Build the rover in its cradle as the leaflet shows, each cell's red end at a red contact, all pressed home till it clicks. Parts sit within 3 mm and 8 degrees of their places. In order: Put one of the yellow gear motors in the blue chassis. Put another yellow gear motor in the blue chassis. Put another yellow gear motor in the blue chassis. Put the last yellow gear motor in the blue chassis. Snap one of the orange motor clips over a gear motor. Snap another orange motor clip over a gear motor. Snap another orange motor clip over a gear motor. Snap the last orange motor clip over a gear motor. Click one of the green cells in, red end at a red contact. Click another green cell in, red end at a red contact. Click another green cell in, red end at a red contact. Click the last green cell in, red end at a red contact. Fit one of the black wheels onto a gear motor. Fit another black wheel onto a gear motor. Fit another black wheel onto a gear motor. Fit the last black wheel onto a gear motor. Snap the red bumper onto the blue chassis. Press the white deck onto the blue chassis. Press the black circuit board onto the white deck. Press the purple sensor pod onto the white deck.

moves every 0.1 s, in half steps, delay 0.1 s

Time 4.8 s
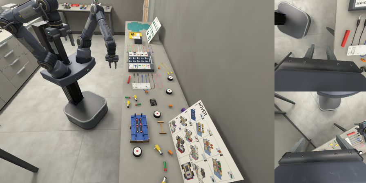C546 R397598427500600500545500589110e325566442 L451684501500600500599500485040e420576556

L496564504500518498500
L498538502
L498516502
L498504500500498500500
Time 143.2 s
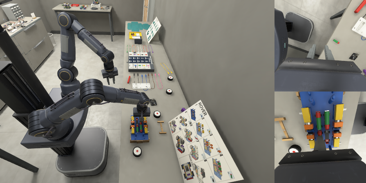C546 R518701370501600500400501494000e460599340 L459670433500600500592500538029e399568460

hold
hold
R498530498 L496492506
R498514498 L487484513
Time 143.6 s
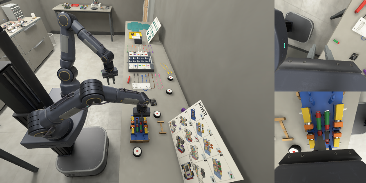C546 R518701370501600500400501494000e461599340 L458670433500600500592500538029e399569460

R498486498 L474470527
R496454500500502500510 L460454540
R491420514502516498508 L445442551
R482412531502534498515 L439438555
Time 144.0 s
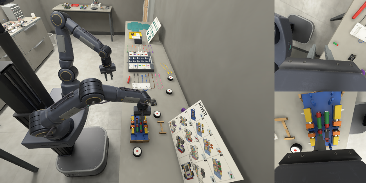C546 R518695371500600500400500496000e459597340 L453663440500600500592500539029e388567460

R473440557500550500500 L443444553
R466474580498560500516 L451450545
R461496592500562500500 L466466532
R461500592500564500527 L479478519
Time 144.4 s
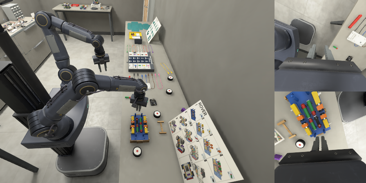C546 R513685382500600500404500528007e453591346 L442652449500600500592500539029e368567456

R461500592500566500500 L489490509
R459502594500566500500
R459502592500564500500
R461502592502566500500
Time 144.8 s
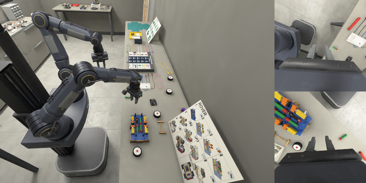C546 R505685402500600500427500568034e447592361 L440650452500600500592500539029e365568455

R461500590502566500500
R459502592500566500500e468526572
R461506592500564500500e468534572
R463516584500562500500
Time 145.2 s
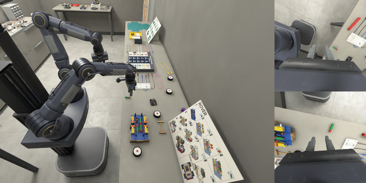C546 R495686425500600500473500596034e441596376 L440650452500600500592500538029e365567455

R473540561502552500500
R482560537502540498500 L498498496
R493556516502524498500
R498536504
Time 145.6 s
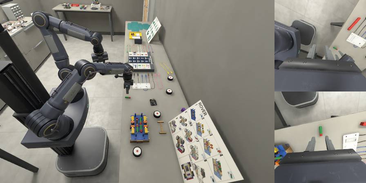C546 R490695436500600500508500600034e437604387 L440650452500600500592500539029e365567455

R498516498
hold
hold
hold
R500512498500498500500
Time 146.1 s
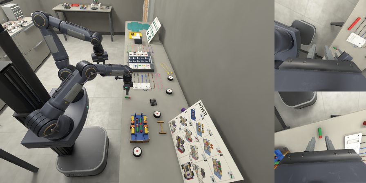C546 R490699437501600500509500600034e438607388 L440650452500600500592500539029e365567455

R500528496
R498550496500498500500
R498560498500498500500
R498554498
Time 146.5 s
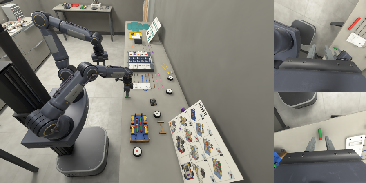C546 R490705437500600500508500600034e439610389 L440650452500600500592500539029e365567455

R498536498500498500500
R498518498
hold
hold
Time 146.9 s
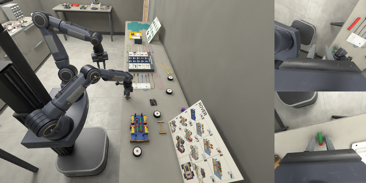C546 R490714436500600500507500600034e441615391 L440650452500600500592500539029e365567455

R498498498500500500466
hold
hold
hold
hold
